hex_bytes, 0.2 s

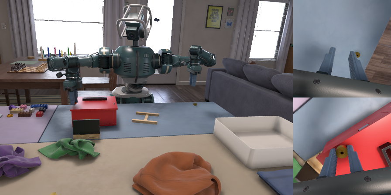R -362 384 1100, 0 100 0, 14 0 99, 23. L 305 327 1377, 0 100 -1, -20 1 98, 30. Base. Camera 507, 1 30 95, 100 -4 0

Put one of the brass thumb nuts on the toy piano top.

8008008007FB803264A6E800800800800800800BAD800800800
